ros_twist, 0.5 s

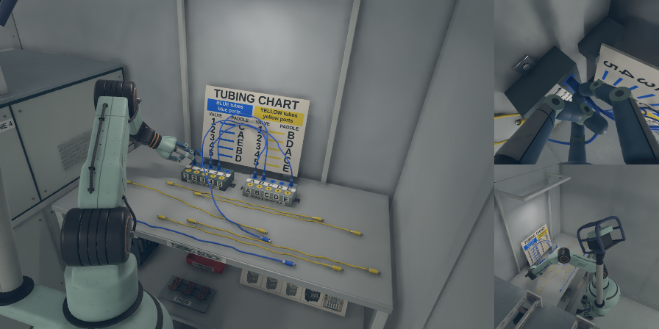R 612 96 69, 42 -71 -56, 30 -48 83, 18, tips 0 28 100, 7 8 143, -10 8 144. Base. Camera -447 -423 712, 84 23 -49, 28 -96 4

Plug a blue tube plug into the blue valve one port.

twist: {linear: {x: 0.002, y: -0.004, z: 0.024}, angular: {x: 0.00, y: 0.00, z: 0.00}}
gripper: {position: 0.000}
thumb: {thumb_x: 0.000, thumb_y: 0.000, thumb_z: 0.002}
index: {index_x: 0.000, index_y: 0.000, index_z: 0.000}
middle: {middle_x: 0.000, middle_y: 0.000, middle_z: 0.000}
cmd_vel: {linear: {x: 0.000, y: 0.000}, angular: {z: 0.000}}
